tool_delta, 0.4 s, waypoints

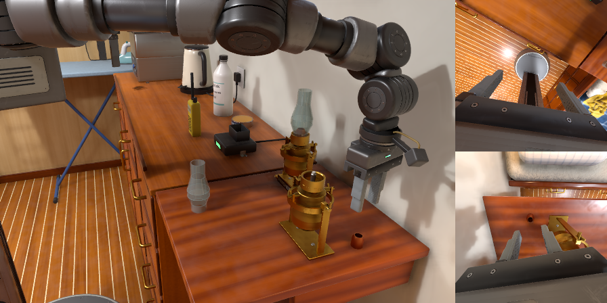R 272 377 583, 0 100 0, -82 0 -57, 42. L -339 196 1033, 0 100 0, 56 0 -83, 110. Camera 490, 0 43 90, 100 -1 0

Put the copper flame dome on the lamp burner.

R500498587500500483500 L500500500500500500500
